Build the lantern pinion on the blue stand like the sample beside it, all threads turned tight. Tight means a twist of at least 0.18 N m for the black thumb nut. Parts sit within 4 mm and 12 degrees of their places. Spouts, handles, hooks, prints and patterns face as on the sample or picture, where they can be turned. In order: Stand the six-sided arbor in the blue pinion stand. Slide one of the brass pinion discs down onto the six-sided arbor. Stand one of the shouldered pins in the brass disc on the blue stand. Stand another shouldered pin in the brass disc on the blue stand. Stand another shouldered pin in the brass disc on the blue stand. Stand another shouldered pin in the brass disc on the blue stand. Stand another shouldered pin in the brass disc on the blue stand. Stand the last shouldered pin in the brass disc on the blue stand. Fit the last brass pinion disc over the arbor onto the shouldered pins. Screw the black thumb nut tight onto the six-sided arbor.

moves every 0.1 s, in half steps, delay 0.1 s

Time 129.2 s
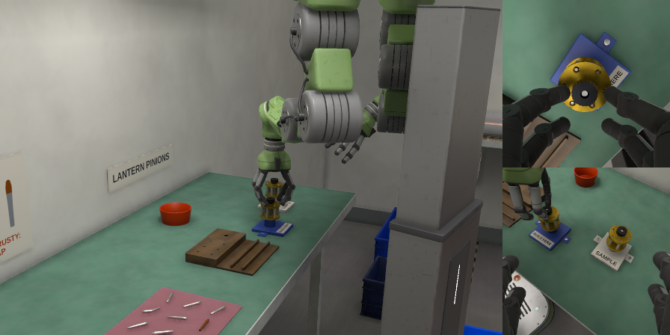C516 R566601661427568489478492597126t518426647i518574647m482574647r482426647e594562592 L520631622500600500587500549030t518523646i518477646m482477647r482524646e532557547

L509500504500434500500t500498500i500504499m500505499r500496499
L504498501500470500500t500495498i500509497m500509497r500491497
L501498498t500492496i500515494m500512494r500488495
Lt500490496i500515494m500513494r500487495
Lt500489497i500516495r500490497
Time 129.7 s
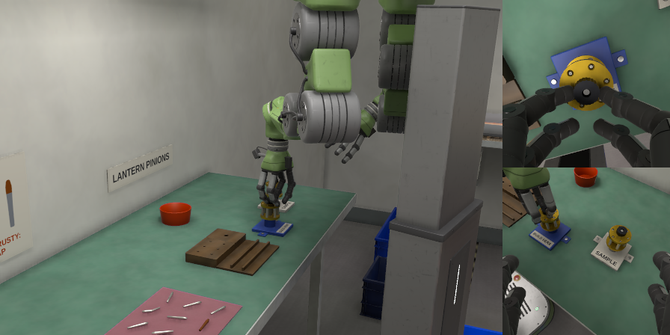C516 R565601661427568489478492597126t518426647i518574647m482574647r482426647e594562592 L521631623500600500569500573019t518518646i518483645m482493642r482509642e532556548

L498498496502522501500m500505499
L495498494502554501500r500496499
L489498492500586500500t500490496i500516494
L483498492500608500500
L484498495500618500500
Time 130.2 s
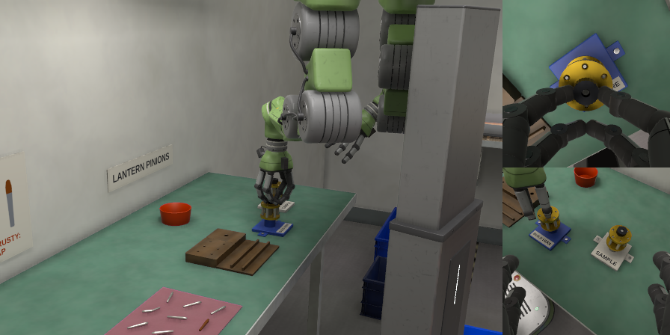C516 R566601660427568489478492597126t518426647i518574647m482574647r482426647e594562592 L519631622500600500593500536019t518517646i518482646m482494642r482507642e532557547

L483498500500622500500
L484498505500622500500
L485498506500622500500
L488498509500622500500
L490498513500622500500
